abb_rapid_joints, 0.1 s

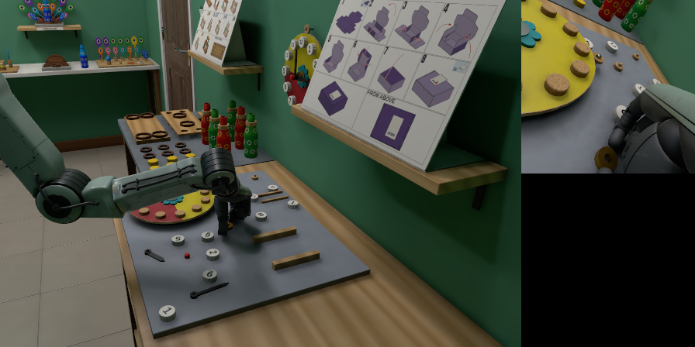R joints 57 22 86 35 -94 -65, 479 -389 16, 0 0 -100, 96 27 0, 17, tips 22 31 129, 23 80 131, 8 53 90, -13 48 80. Torso joints 605. Base. Camera -303 -932 610, 79 45 -42, 51 -86 2
MoveAbsJ [56.9,22.2,85.7,34.9,-94.1,-65.4], vmax, fine, tool0;
g_MoveTo 16.5;
Set_thumb [22.0,30.7,129.0];
Set_index [22.9,79.9,130.9];
Set_middle [8.0,52.7,89.7];
Set_ring [-13.3,48.3,79.7];
Set_torso [605.4];
Set_base [0.0,0.0,0.0];

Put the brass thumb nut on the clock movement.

g_MoveTo 12.1;
Set_thumb [22.0,32.9,128.5];
Set_index [23.9,74.9,130.9];
Set_middle [8.0,51.9,89.2];
Set_ring [-13.3,48.3,79.0];
